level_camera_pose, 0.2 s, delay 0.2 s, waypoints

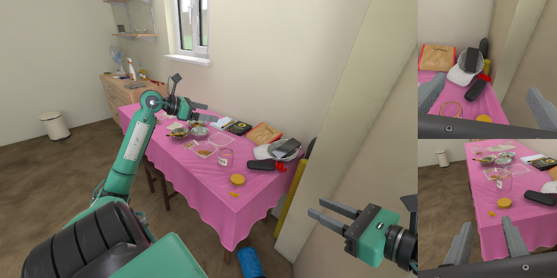R 267 361 262, -50 33 80, 83 -8 55, 39. L 1 256 597, 90 32 29, 31 -1 -95, 110. Camera 618, 0 53 85, 100 0 0
R567590315450533580583492555039 L500564399590532529531499405110

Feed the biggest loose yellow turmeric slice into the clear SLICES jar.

R557603333447540574579492561039 L504580407583547530534499406110
